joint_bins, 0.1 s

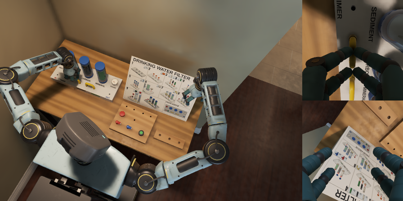R joints 115 53 -104 83 -76 98 80, 522 -313 310, 0 0 -100, -64 77 0, 60, tips 19 -38 131, 19 38 131, -19 38 131, -19 -38 131. L joints 102 64 -123 90 -84 69 25, 486 383 94, 0 0 -100, 100 2 0, 0, tips 18 9 131, 19 -8 131, -19 -8 130, -19 8 131. Torso joints 680. Base. Camera -33 -218 1322, 41 9 -91, 36 -93 8

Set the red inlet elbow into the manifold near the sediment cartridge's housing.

128 128 128 128 128 128 128 136 128 128 128 128 128 128 128 128 128 128 128 128 130 129 129 130 128 130 128 36 128 138 128 128 118 128 128 119 129 128 138 129 128 128 128 128
